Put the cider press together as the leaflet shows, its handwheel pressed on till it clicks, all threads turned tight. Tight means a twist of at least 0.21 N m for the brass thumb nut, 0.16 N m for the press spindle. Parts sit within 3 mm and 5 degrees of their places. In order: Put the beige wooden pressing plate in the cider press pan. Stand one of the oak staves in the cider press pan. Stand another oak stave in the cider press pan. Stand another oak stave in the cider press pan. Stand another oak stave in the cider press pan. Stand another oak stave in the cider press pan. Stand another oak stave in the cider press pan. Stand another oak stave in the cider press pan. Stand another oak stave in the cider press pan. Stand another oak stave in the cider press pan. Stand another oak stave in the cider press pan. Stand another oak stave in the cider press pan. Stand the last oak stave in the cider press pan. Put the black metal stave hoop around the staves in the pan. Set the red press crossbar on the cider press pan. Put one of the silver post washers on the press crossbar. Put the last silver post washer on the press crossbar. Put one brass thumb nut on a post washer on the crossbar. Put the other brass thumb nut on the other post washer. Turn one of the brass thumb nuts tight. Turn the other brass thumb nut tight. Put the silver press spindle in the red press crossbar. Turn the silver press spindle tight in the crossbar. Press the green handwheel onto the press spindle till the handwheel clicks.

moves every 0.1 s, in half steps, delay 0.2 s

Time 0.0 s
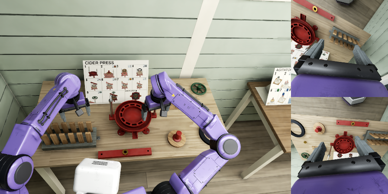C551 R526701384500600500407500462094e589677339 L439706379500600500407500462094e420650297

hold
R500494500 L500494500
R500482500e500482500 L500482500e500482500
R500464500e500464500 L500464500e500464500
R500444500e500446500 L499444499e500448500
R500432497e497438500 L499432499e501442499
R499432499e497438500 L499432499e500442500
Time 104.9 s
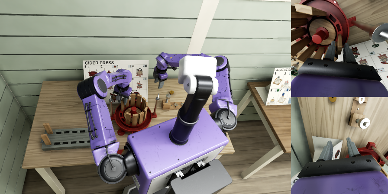C551 R541761486500600500544500410046e604671441 L486758443500600500408500539028e461656378

L500458500
L484430504500504500506
L460414510500514500500
L424424515500524500500
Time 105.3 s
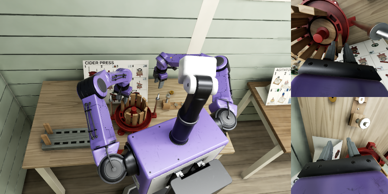C551 R541761486500600500544500410046e604671441 L486755443500600500408500539028e461655377

L390450522500532500500
L364482524500536500500e431532481
L353506518500538500500e430544483
L351518503500538500500e427546477
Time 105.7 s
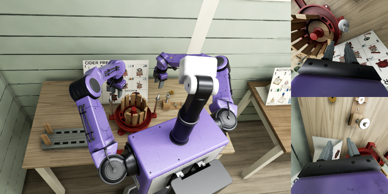C551 R542760486500600500544500410046e604671441 L474744445500600500414500550034e456651373

L351522485500536500500e429538467
L354524465501536501500e425532457
L358524449501536501500
L363526436501536501500
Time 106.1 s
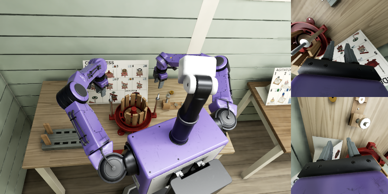C551 R541761486500600500544500410046e604671441 L450746446501600500426501567034e444658369

L367524429499536501500
L372524422499538501500
L375524417499538501500e437522422
L378524411500538500500e437528419
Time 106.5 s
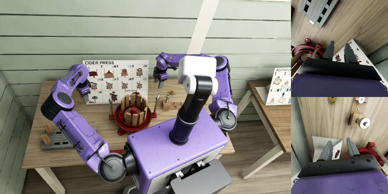C551 R541761486500600500544500410046e604671441 L428750436500600500441500581034e433661360

L379526407500536500500
L379526407500536500500
L382528407500536500500
L384532409500538500500
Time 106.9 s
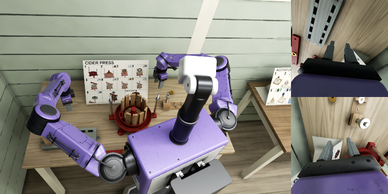C551 R541761486500600500544500410046e604671441 L409754422500600500459500591034e423665348

L385536410499538501500
L400544421499532501500
L425554442499524501500
L455560463500516500500e491540490
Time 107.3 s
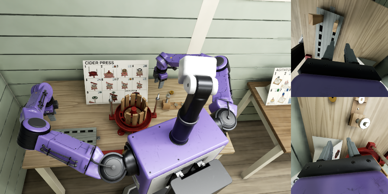C551 R541761486500600500544500410046e604671441 L390759408500600500479500598034e417670336

L478560482
L492548494
L499530499501500501500
hold
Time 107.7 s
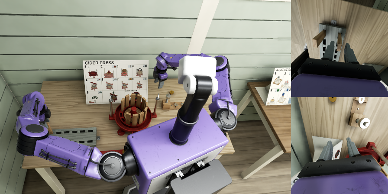C551 R541761486500600500544500410046e604671441 L382768401501600500488500599034e415676333

hold
L500500500
hold
L500500500500500500466
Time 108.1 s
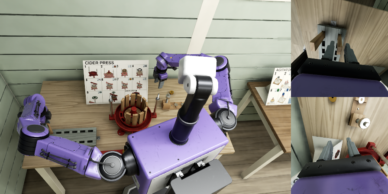C551 R541761486500600500544500410046e604671441 L382771401500600500487500599034e415678334

L500500500
hold
hold
L500496500
L500474500
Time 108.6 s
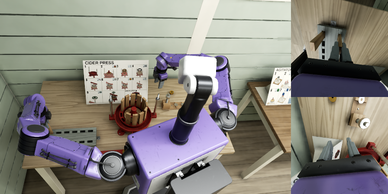C551 R541761486500600500544500410046e604671441 L382771401500600500487500599011e415678334

L506450500500502500500
L528430501500508500500
L558424501500518500500
L596434501499528499500
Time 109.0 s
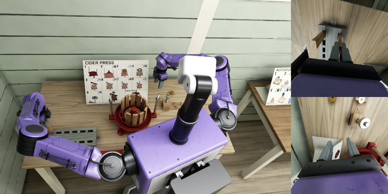C551 R541761486500600500544500410046e604671441 L383767401500600500488500599011e415676333

L619450499499534499500e499468457
L635466499499536499500e500476467
L642474500499538499500e501482477
L643478502500538500500
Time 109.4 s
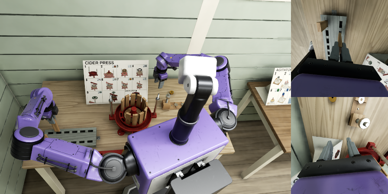C551 R541761486500600500544500410046e604671441 L397757402500600500502500600011e415669327

L644478506500538500500
L645480511499540499500
L645480516499540499500
L642480522499540499500e516476547
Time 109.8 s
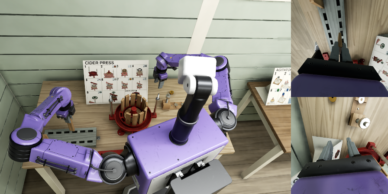C551 R541761486500600500544500410046e604671441 L419753402499600500523500597011e415666324

L640480529501538499500
L639480533501538499500
L638480539501538499500
L637480546499538499500e543478588
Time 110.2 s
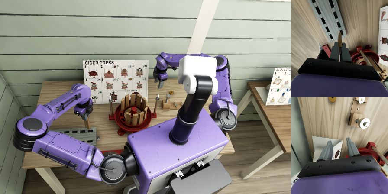C551 R541761486500600500544500410046e604671441 L441750406499600500543500590011e418662331

L635482550499538499500e550484593
L634482554499538499500e555488593
L632486555501538499500e561494593
L628492556501538499500e564502591
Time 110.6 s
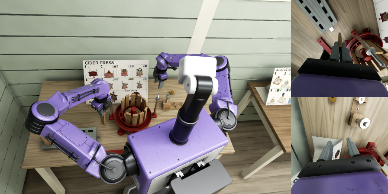C551 R541761486500600500544500410046e604671441 L463747413499600500561501579011e424658345

L621502552501536499500
L590518539501528499500
L557530524501518499500
L525528512
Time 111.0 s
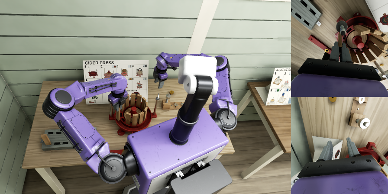C551 R541761486500600500544500410046e604671441 L483746422499600500576501565011e434657360

hold
hold
hold
hold
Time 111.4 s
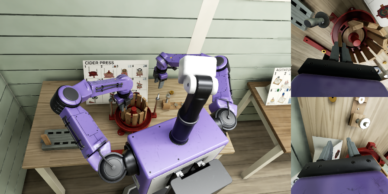C551 R541761486500600500544500410046e604671441 L488750424500600500579500561011e439660366

L501504499
L500512497
L500524497
L499534499
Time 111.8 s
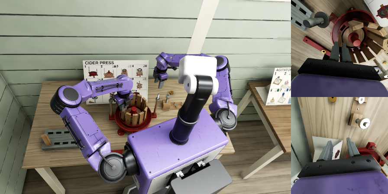C551 R541761486500600500544500410046e604671441 L488750424500600500579500561011e439660366

L500538500
L500538500
L500526500
hold
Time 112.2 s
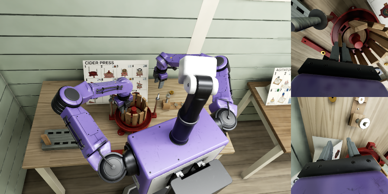C551 R541761486500600500544500410046e604671441 L488755424500600500580500561011e439662367

hold
hold
hold
L499504501500500500517
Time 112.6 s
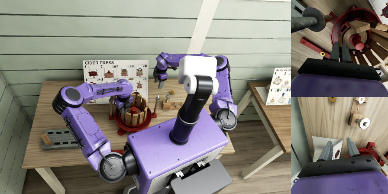C551 R541760486500600500544500410046e604671441 L488757424500600500579500561011e439663368

hold
hold
hold
R504498499500500500510 L500494497
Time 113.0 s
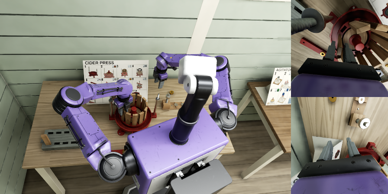C551 R541761486500600500544500410046e604671441 L488758424500600500579500561028e439663368

R523490495500498500500 L501474499e495492491
R547484489500496500500 L496448498500500500506e489482483
R581488482500494500500 L472430490e478468464
R607498475500492500500 L444428478e459468443
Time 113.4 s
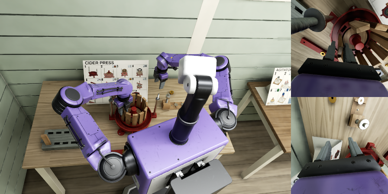C551 R543760486500600500545500411056e604671441 L488756424500600500580500561028e439663368

R625512464500490500500 L411448462
R627518454500490500500 L386472453
R624522443499490499500 L369494449500496500500
R620524433499490499500 L365506447500488500500e435516402
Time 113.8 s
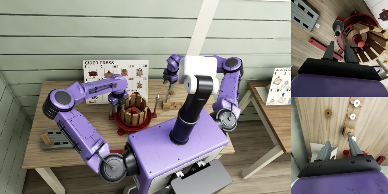C551 R560760482500600501549500413056e618669437 L479746421500600501579499561034e434659360

R618524424499490499500 L365514447499476501500e442522404
R614524417499490499500 L366518446499464501500
R611524414499490499500 L366520446499456501500
R606524411497490500500 L366522446499450501500
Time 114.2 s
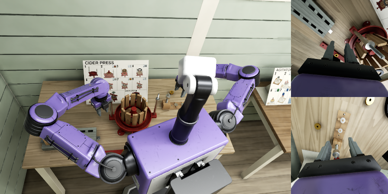C551 R579763472500600501553501415056e638672428 L458747413500600501575499566034e423660344

R599526407499490501500e601646350 L366524446499448501500
R595530405499490501500e579652335 L368524448499448501500e474530418
R598534405499490499500 L366524449499450501500
R602538407500492497500 L366526449499450501500
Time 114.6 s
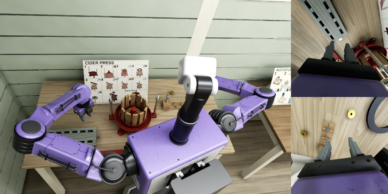C551 R596767458499600500558501419056e657686409 L437750404500600501555499584034e417663330

R602548410499492496500 L365528447499450501500
R597560416499492496500 L368528448499450501500
R584578429499492496500 L368530448500450500500
R568590443500492497500 L369530449500450500500e494530464
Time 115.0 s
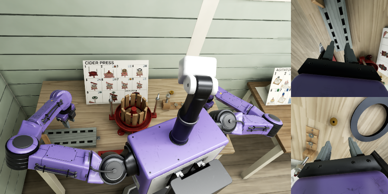C551 R611773443498600500562501422056e664704382 L416754396500600500530500596034e414668319

R544588462500494497500 L370534451499450501500e495530474
R522572480 L379540454499452501500e496526487
R509546492499498499500 L407550463499462501500
L439556478500474503500
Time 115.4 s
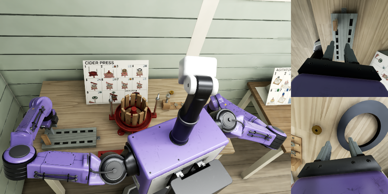C551 R621787435500600500565500424056e665707368 L395759388501600500502500600034e413673312

L471558489
L487554495
L496538498
hold
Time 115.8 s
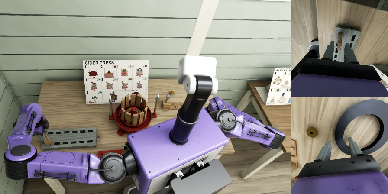C551 R622791434500600500566500425056e664708368 L385768384500600500488500599034e413676313

hold
hold
hold
L501500501500500500466
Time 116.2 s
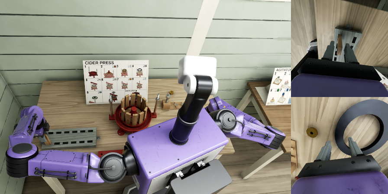C551 R622791434500600500566500425056e664708368 L385771384499600500488500599034e413677315

hold
L500500500
hold
L499496499
L500474500
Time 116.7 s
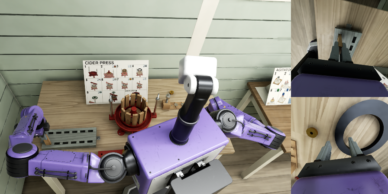C551 R622791434500600500566500425056e664708368 L385771384499600500488500599011e413677315

L506446500500498500500
L530420503500490500500
L557408502500478500500
L592410505500468497500
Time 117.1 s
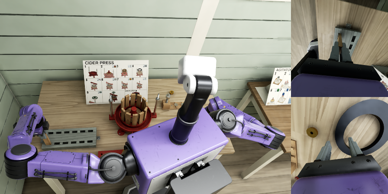C551 R622791434500600500566500425056e664708368 L385767384499600500487500599011e413676314

L612416506500460497500e506488459
L627426508499458499500
L634430510499456499500
L637434510499456499500
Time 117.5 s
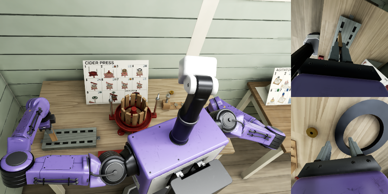C551 R622791434500600500566500425056e664708368 L399752385499600501471499596011e414673307

L637434513499456499500
L637434519499456499500
L633434527499456499500e514434542
L630434535500456497500
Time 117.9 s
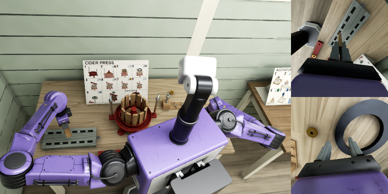C551 R622791434500600500566500425056e664708368 L420742387499600500449499586011e415669305

L628432545500456497500
L625432554500454497500
L622432565499454499500e551410594
L616434573499454499500
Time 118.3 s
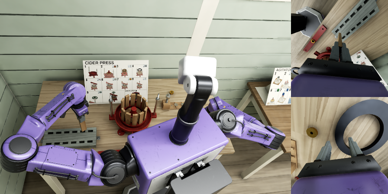C551 R622791434500600500566500425056e664708368 L440731393499600500430500571011e418657313

L611434583500456497500
L605436591501456499500
L603442598501456499500e583444600
L603458604501456499500e589458606
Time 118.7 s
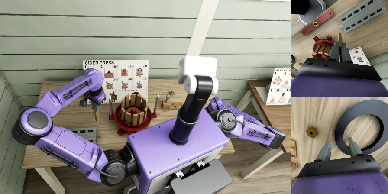C551 R622791434500600500566500425056e664708368 L458721404500600499414500552011e427643328

L602482605501456499500e589478609
L595524600501456499500
L581564588501456499500
L564602569501456499500
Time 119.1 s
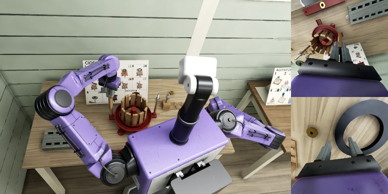C551 R622791434500600500566500425056e664708368 L473714420499600499404500529011e440635345

L546626550503456500500e546542583
L528640531503456500500
L516640518504458499500
L510620507503468497500
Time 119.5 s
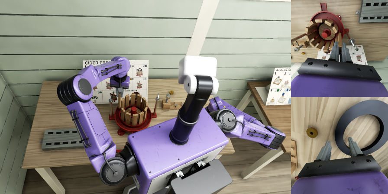C551 R622791434500600500566500425056e664708368 L483730431499600499400500506011e452638361

L506592503501480499500
L504556502
hold
hold
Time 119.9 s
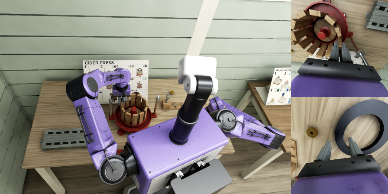C551 R622791434500600500566500425056e664708368 L484748433500600500401500489011e455645369

hold
hold
L499502499500498500500
L499504499
L500516497
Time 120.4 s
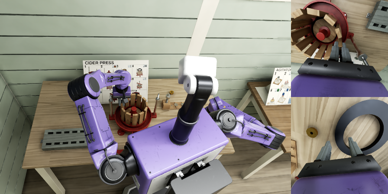C551 R622791434500600500566500425056e664708368 L485750433500600500401500488011e456647370

L500528497
L499538499
L499538499
L500528497
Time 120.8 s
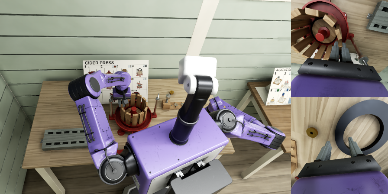C551 R622791434500600500566500425056e664708368 L485753433500600500401500487011e456648371

L501514499
hold
hold
hold
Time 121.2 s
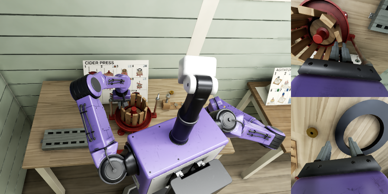C551 R622791434500600500566500425056e664708368 L485757433500600500401500487011e457650373

R500516500
R500530500
R501540501
R501536501501500501500
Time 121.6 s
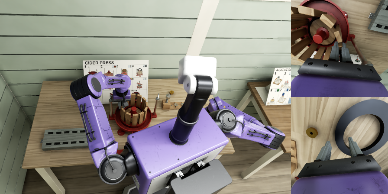C551 R622792434500600500566500425056e664708368 L485757433500600500401500487011e457650373

R501526501
hold
hold
hold
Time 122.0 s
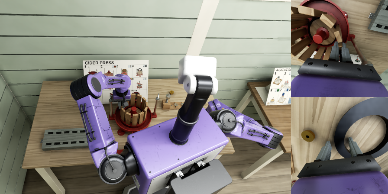C551 R622798435500600500566500425056e664710369 L485757433500600500401500487011e457650373

hold
R500498500500500500460 L500500497500500500517
R500498500500500500460
R500498500500500500460 L499500499
R500500500500500500490
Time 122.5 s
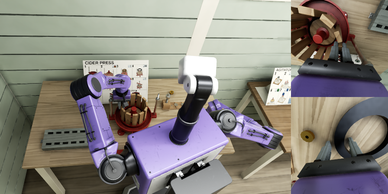C551 R622798435499600500566501425044e663710369 L485757433500600500401500487028e457650373

R500484500500500500490 L499486501
R497460500500500500490 L499460501e489486485
R489424500 L500434497500506500534
R474394502 L502418487500520500500
